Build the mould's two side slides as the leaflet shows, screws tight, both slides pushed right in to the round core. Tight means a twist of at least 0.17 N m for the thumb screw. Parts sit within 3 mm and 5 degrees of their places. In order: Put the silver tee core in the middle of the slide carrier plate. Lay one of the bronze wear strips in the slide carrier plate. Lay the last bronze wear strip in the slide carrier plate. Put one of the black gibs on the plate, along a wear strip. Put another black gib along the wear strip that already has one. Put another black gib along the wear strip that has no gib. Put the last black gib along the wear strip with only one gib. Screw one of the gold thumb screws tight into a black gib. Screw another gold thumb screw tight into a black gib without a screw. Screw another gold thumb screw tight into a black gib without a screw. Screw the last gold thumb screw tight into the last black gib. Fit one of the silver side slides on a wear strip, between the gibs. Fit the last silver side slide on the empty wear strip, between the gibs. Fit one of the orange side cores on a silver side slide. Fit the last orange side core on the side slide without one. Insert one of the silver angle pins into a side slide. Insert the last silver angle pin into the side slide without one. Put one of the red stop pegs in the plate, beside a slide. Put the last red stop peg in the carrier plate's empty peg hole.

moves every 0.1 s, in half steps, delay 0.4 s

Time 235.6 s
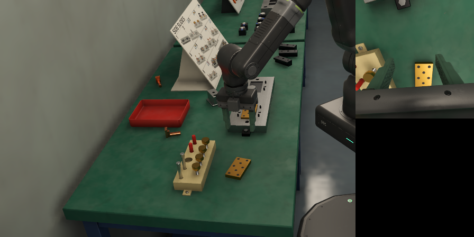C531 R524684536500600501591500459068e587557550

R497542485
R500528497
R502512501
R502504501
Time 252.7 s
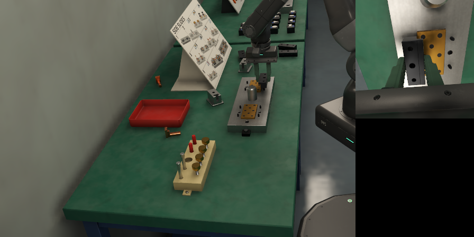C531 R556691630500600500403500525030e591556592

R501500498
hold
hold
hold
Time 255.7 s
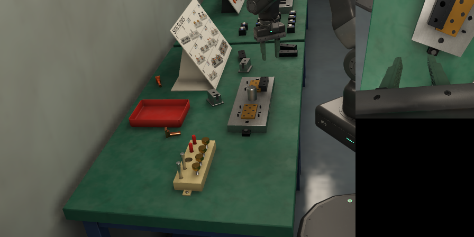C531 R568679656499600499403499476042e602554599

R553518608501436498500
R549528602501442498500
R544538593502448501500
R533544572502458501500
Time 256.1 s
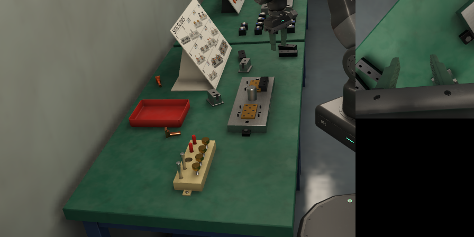C531 R581679680500600500425499434050e603559614

R522548543501474498500
R511542519501486498500
R501530506
R498516499
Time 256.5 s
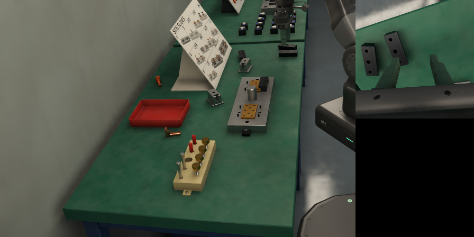C531 R592685702499600499461499408050e605568631

R500508497
hold
hold
hold
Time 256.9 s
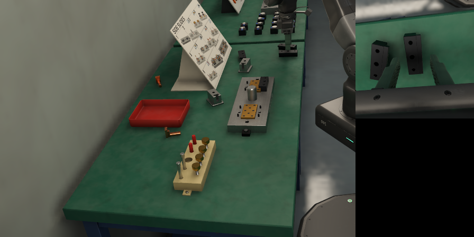C531 R595694708500600499473499404050e604575639

R498508499
R497518500503500500500
R498524499
R500524497
R500518497
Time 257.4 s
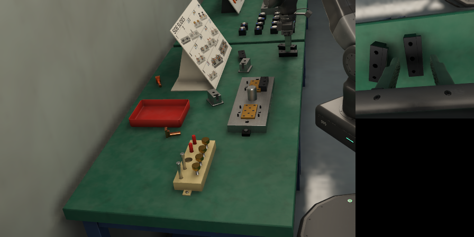C531 R595695708500600500473500404050e604575639

R498512499
hold
hold
R500498497500500500460
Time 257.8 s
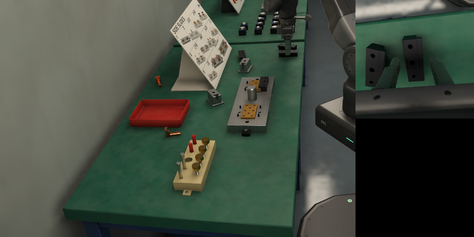C531 R595700708500600501473501404050e603578641

R500498497500500500460
R500498500500500500460
R500498500500500500465
hold
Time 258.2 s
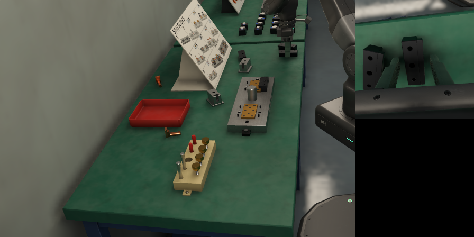C531 R595702709500600501473501404050e603578642

hold
hold
hold
R500488497
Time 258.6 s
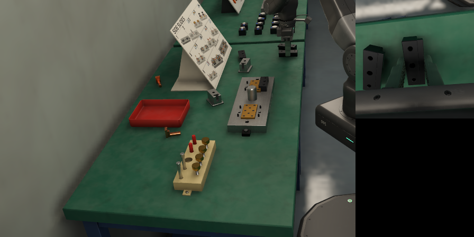C531 R595702709500600500473500404030e603579642

R498478496
R493460489500494500500
R486448479500488500500
R470442454500474500500
R453446430500460500500
R440454415500450500500
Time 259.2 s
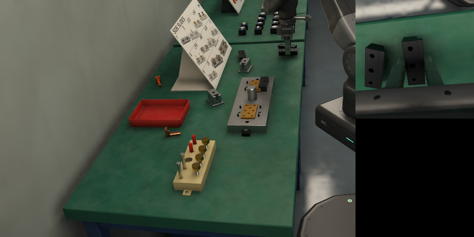C531 R595699708500600500474500404030e603578641

R435462405500444500500
R431470400500442500500
R431474400500440500500
R430478402500440500500
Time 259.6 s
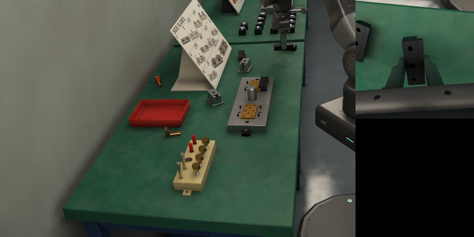C531 R587688697500600501497501400030e602569631

R429482399500440500500
R429486399498440499500
R429490399498438499500
R429496399499438502500
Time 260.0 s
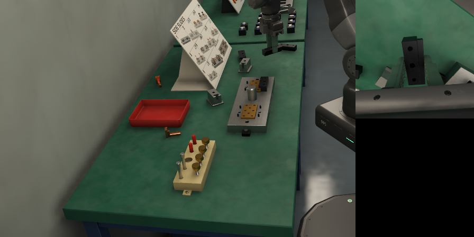C531 R571682676500600501540501409030e599561615

R431502400499440502500
R436512409500446500500
R447524422500454500500
R462534448499468502500
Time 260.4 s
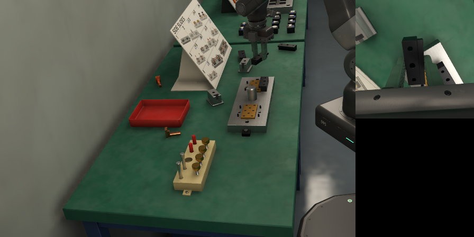C531 R555680655501600501577500436030e595557602

R479538471499482502500
R493534487
R499522494500498500500
R501508498
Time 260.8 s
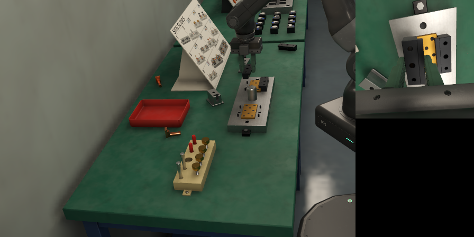C531 R542684637500600501595500470030e589557593

hold
hold
hold
hold
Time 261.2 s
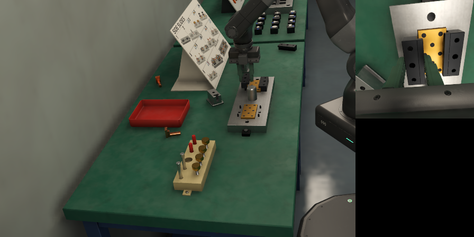C531 R540691634500600501597500475030e583560594

hold
R503498500
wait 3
R503500500
R504504498
R502504497
R501504498
R501504498
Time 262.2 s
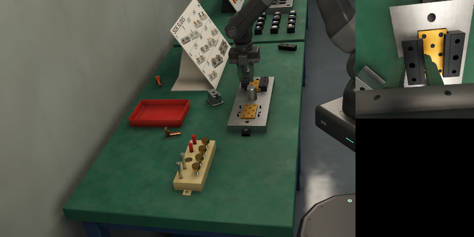C531 R540691634500600501597500475030e583560594

R501504498
R501502498
hold
hold
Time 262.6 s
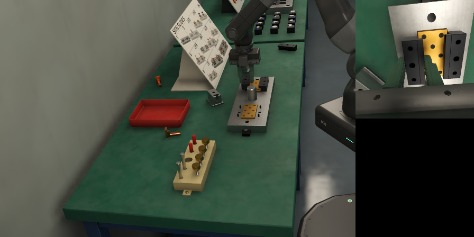C531 R541692634500600501597500475030e582561595

hold
R501500498
R501504498
R501504498
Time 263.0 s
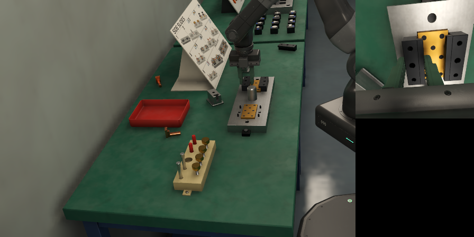C531 R541694634500600501597500475030e581561595

R501502498
hold
R501502498500500500500
hold
hold
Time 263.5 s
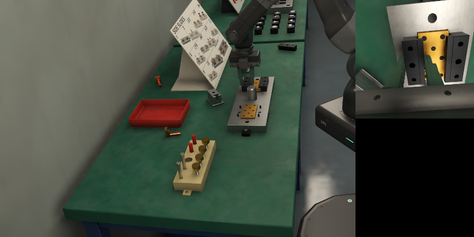C531 R541694634500600500597500475030e581562595

R501504498500500500514
R501504498500500500512
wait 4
R501492498
R501482498
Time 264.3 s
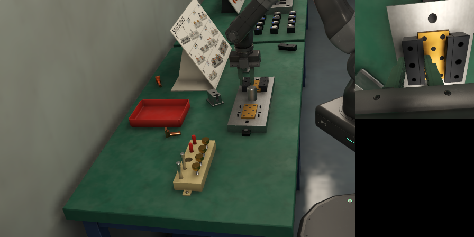C531 R541695634500600500597500475038e580562596

R503470500
R503458502
R504454518500498500508
R502452542500496500500
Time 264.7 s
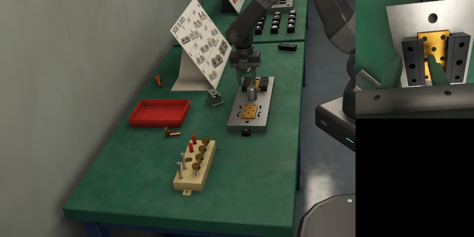C531 R540695634500600500597500475042e580562596

R504458569500494500500
R504468595500494500500
R505478611500492500500
R505488616500490500500
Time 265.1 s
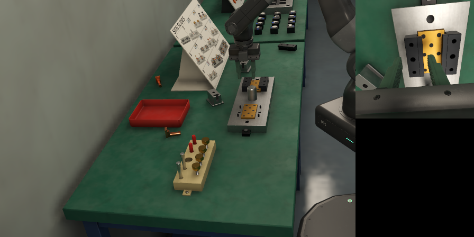C531 R541687636500600500597500476042e586559594

R507494617501490498500
R506498619501492498500
R506504619502492501500
R507508617502490501500
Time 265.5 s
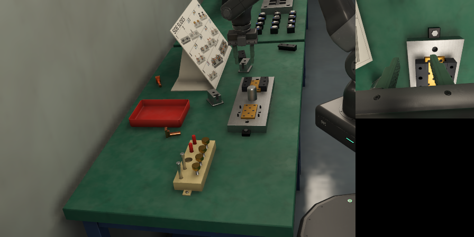C531 R542679656500600500598500480050e587560602

R507512617502490501500
R505516616502492501500
R505524611501492498500
R505536601501492498500
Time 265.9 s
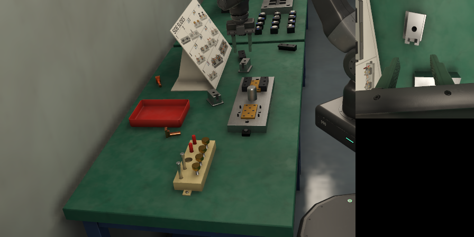C531 R543679682500600500599500487050e584569617

R503544576502494501500
R503548545
R500540520
R501530506
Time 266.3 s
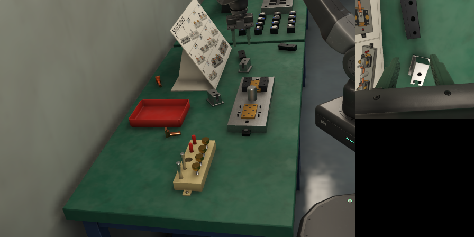C531 R545683708500600500600500494050e581582634

R500516500
hold
hold
hold
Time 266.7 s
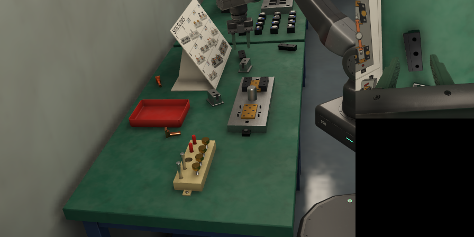C531 R545693720500600500600500497050e579593643

hold
hold
hold
R501498496500498500500
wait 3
R500510500
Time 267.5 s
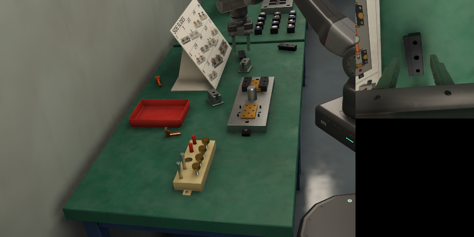C531 R545695720500600500600500497050e579594644

R498520499
R498526499
R501524498
R501518498
R501510498
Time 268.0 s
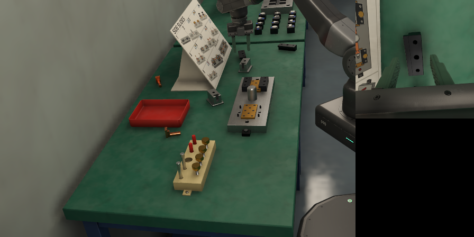C531 R545696720500600500600500498050e579595644

R500506497
hold
hold
R501498498500500500460
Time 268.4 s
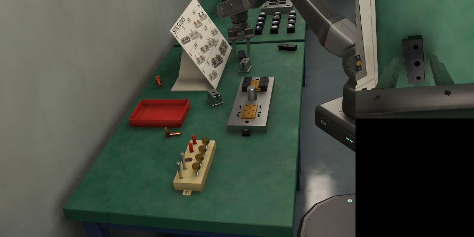C531 R545701720500600500600500498050e578597645

R501498498500500500460
R501498498500500500460
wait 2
R501498498500500500470
hold
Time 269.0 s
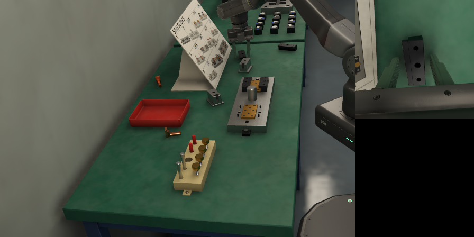C531 R545702720500600500600500498050e577598645

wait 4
R501488498
R500476497
R499454494
R500436490
R502416471
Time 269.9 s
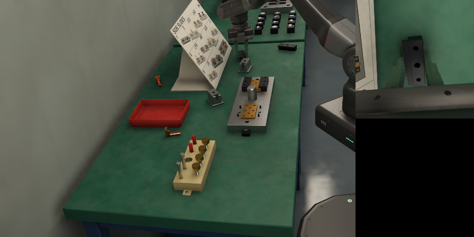C531 R545702720500600500600500498030e578598645

R501406447501502498500
R499410423501504498500
R500426403500506500500
R502442390500506500500
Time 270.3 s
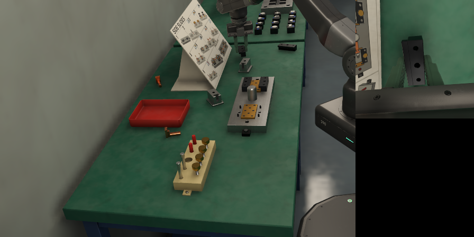C531 R545694719500600500600500498030e579593643

R503454383498506499500
R501466379498506499500
R500476378500506500500
R501482376499506502500
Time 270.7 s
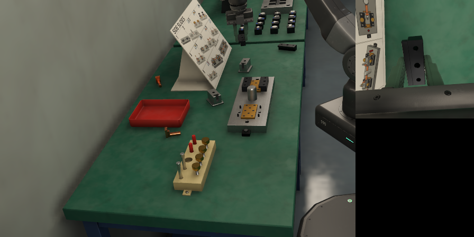C531 R545676704500600501600500495030e583577629

R502484374497506500500
R502488374498506499500
R501494376500506500500
R501498376500506500500
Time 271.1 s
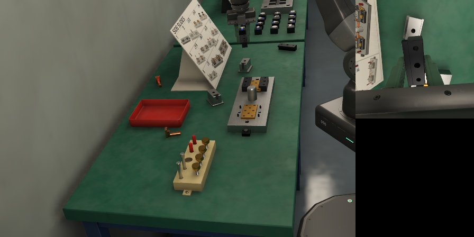C531 R544669678500600501600500490030e589563611

R502500374498506499500
R502502374497506500500
R501506376499506502500
R501512376500506500500
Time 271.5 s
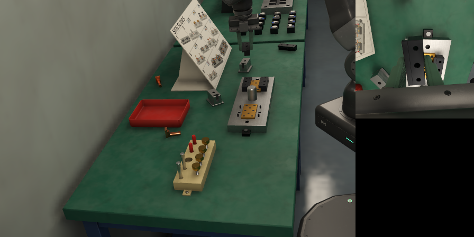C531 R544667651500600501599500486030e596555594

R501518376500506500500
R501526379497506500500
R502534384497506500500
R502548397500506500500
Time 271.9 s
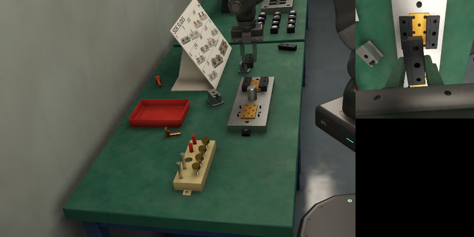C531 R544668624500600500598500481030e602550582

R501560414500504500500
R499564443
R501558470
R500542490
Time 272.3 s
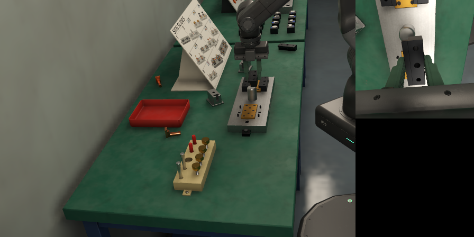C531 R544674598500600500597500477030e604549573

R501526498
R501510498
hold
hold
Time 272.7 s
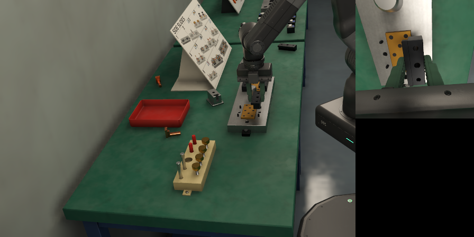C531 R543687584500600501597500475030e594552569

hold
hold
R502498501
hold
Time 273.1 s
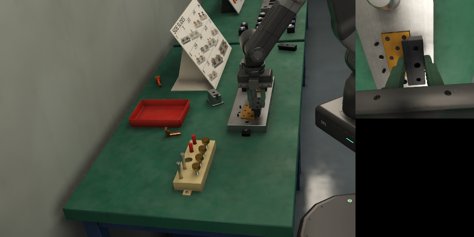C531 R543691584500600500597500475030e590554569

R502498501
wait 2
R504500498500502500500
R507502498
R506504499
R503504500
R503504500
